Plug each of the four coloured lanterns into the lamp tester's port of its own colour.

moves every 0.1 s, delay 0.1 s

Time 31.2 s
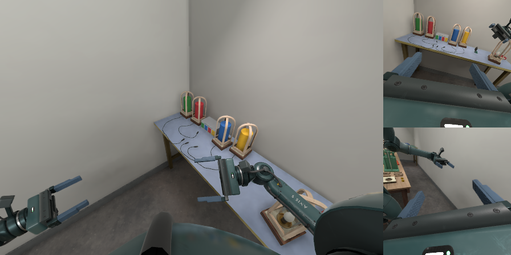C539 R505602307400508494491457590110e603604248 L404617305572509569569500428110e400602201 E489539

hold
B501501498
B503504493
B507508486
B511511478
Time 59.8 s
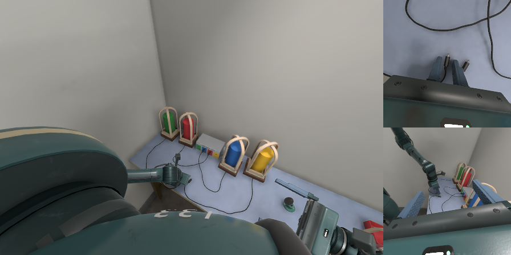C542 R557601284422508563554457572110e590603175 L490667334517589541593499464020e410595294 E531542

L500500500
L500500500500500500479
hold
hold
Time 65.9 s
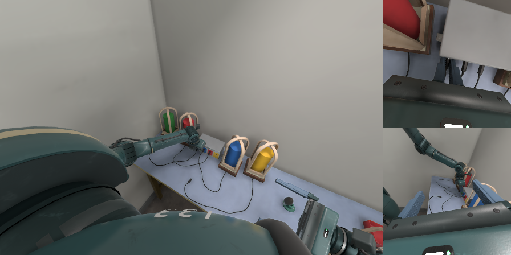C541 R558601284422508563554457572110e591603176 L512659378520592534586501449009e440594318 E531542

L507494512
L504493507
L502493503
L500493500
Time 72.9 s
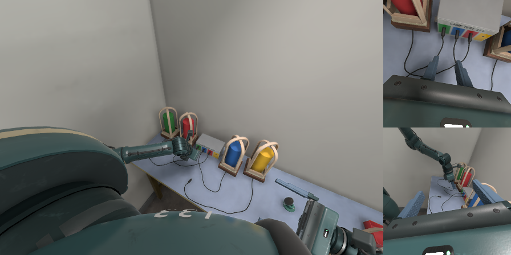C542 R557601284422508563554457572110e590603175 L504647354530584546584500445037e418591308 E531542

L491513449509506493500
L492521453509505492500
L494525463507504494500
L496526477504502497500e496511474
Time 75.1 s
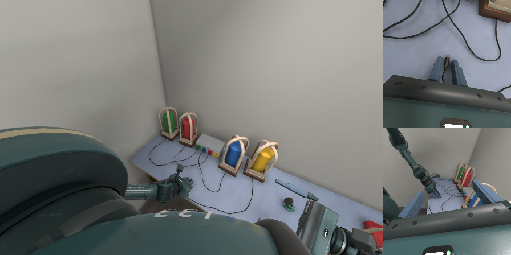C542 R557601284422508563554457572110e590603175 L500667329545571554578499437020e408597286 E531542

hold
hold
hold
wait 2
L501491501
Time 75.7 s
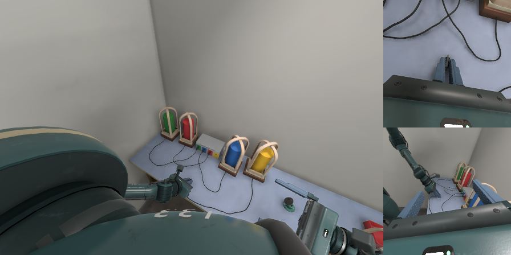C542 R557601284422508563554457572110e590603175 L500667329545571554578499437009e407597286 E531542

L504481503
L513473508500498500500
L523471513500497500500
L532476519500496500500
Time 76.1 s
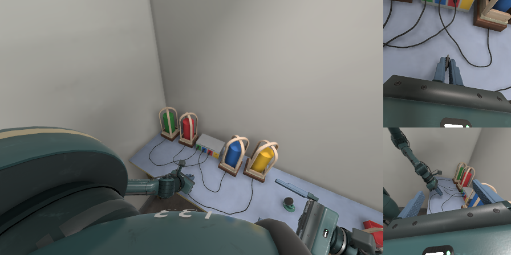C542 R557601284422508563554457572110e590603175 L504658331544571555579499439009e408596289 E531542

L537485524500495500500
L539493527500495500500
L539499528500495500500e545519509
L536505529500495500500
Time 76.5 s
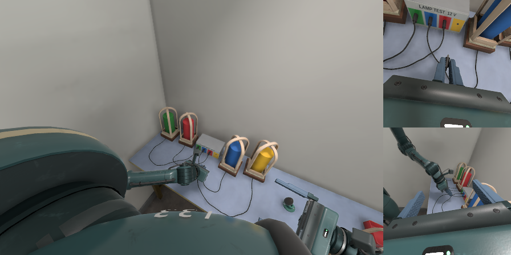C542 R557601284422508563554457572110e590603175 L519652342540571558583499444009e421603295 E531542

L532508529500495500500
L524509525
L515508518500499500500
L507505509
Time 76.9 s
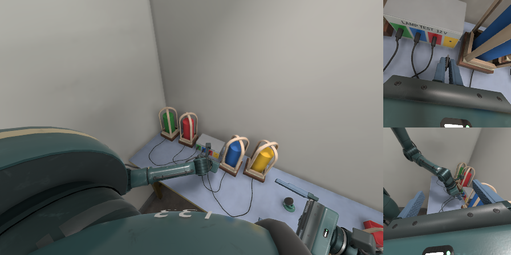C542 R557601284422508563554457572110e590603175 L532656353536572560586499449009e439607299 E531542

L502502502
hold
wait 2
L502500504
L504500507
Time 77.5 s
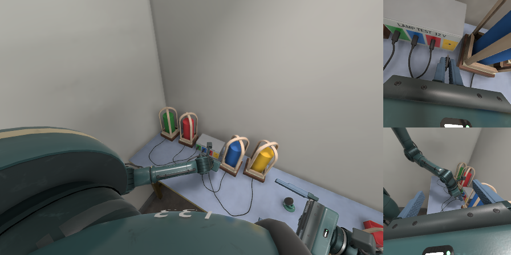C542 R557601284422508563554457572110e590603175 L533657355536571560586499449009e441607300 E531542

L505500509
L505501510
L505500510
L505500508
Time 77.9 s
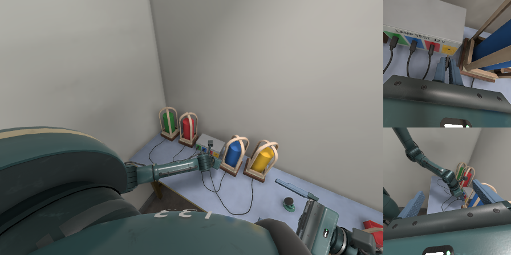C542 R557601284422508563554457572110e590603175 L535657358536571560586499449009e444607302 E531542

L504499506
L503499505501500499500
L502499505
L503498506502500499500
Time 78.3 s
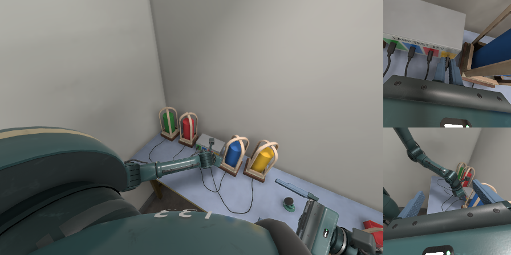C542 R557601284422508563554457572110e590603175 L536657361536571560586499449009e446606303 E531542

L504497509
L505496511
L505495512
L505495513503499498500
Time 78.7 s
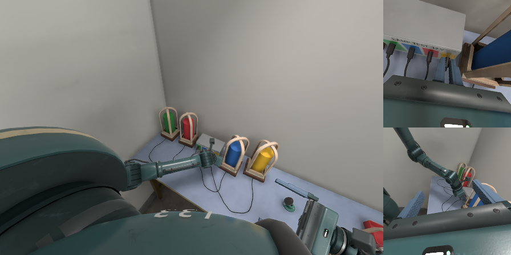C542 R557601284422508563554457572110e590603175 L537657362536572559586499449009e447606304 E531542

L506495513
hold
hold
hold
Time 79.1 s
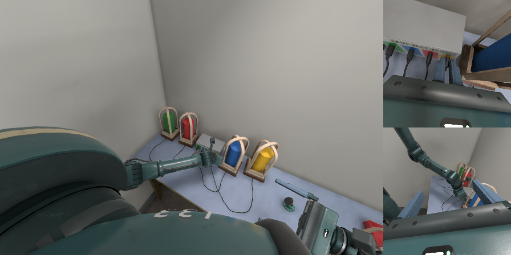C542 R557601284422508563554457572110e590603175 L537657363536572560586499449009e447606304 E531542

L504494511
L504495511
L502497506502500499500
L500499501501500500500
L499500499
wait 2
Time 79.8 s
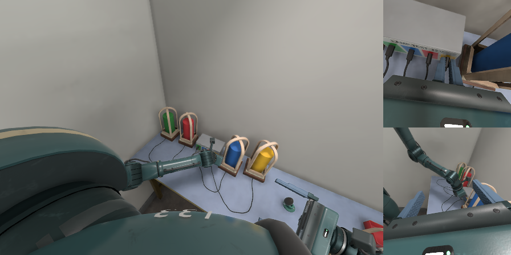C542 R557601284422508563554457572110e590603175 L537657362536571560586499449009e447606303 E531542

L500500499500500500513
hold
hold
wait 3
L499499500
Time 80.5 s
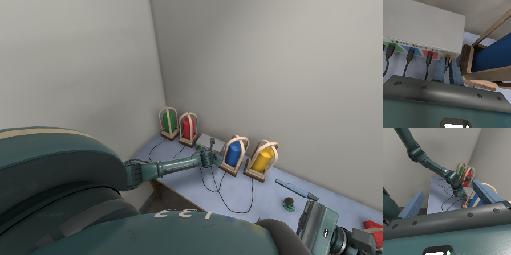C542 R557601284422508563554457572110e590603175 L537657362536571560586499449016e447606303 E531542

hold
L499499499
L496493494
L492485487e487501494
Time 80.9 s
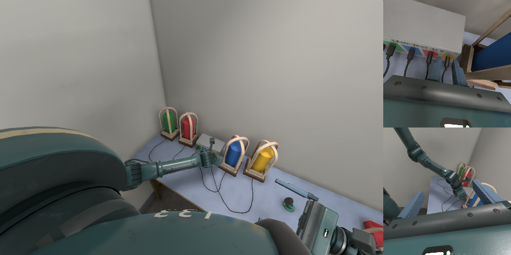C542 R557601284422508563554457572110e590603175 L537657362536571560586499449022e447606303 E531542

L487477478
L483472470500500500515
L481471467
L481474468
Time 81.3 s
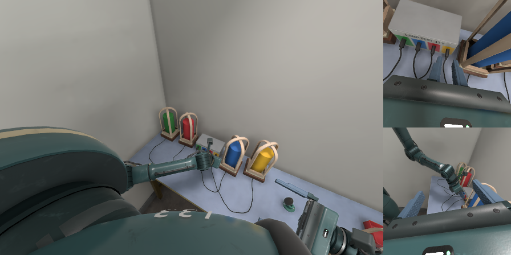C542 R557601284422508563554457572110e590603175 L531648353536571560586499449025e438606301 E531542

L484480473
L489487480
L494493489
hold
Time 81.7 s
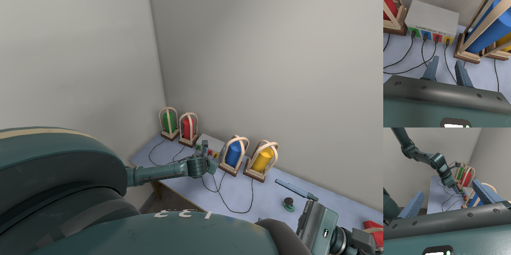C542 R557601284422508563554457572110e590603175 L525639341536571560586499449037e430605298 E531542

hold
hold
hold
hold
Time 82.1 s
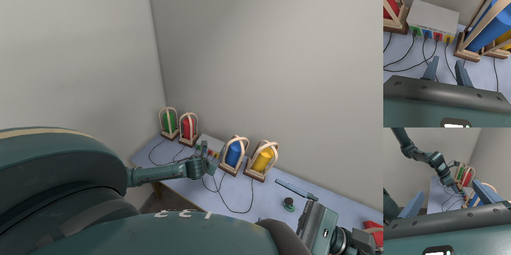C542 R557601284422508563554457572110e590603175 L524638341536571560586499450037e429605298 E531542

hold
hold
hold
hold
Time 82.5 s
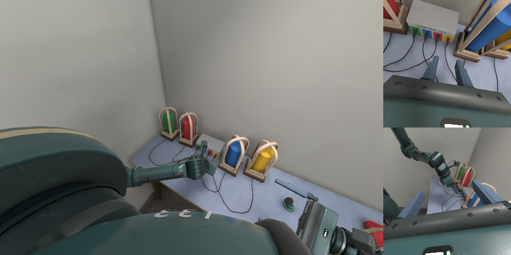C542 R557601284422508563554457572110e590603175 L524638341536571560586499450037e429605298 E531542

done
